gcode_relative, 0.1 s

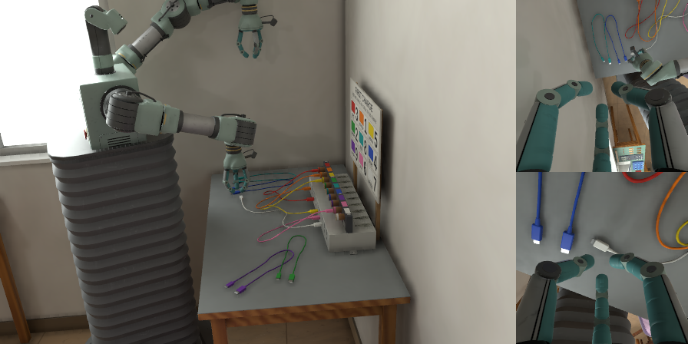R 443 35 50, -1 -3 -100, -28 -96 3, 24, tips 0 -20 147, 17 10 147, -17 10 146. L 600 178 528, 0 0 -100, 0 -100 0, 30, tips 0 23 147, 20 -11 147, -20 -11 147. Camera -118 -1737 902, 32 86 -39, 93 -37 -7

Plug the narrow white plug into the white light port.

T1 G91 G1 X2.7 Y0.3 Z-3.3 A0.0 B0.0 C0.0 S24.0
T2 G91 G1 X0.0 Y0.0 Z0.0 A0.0 B0.0 C0.0 S30.5
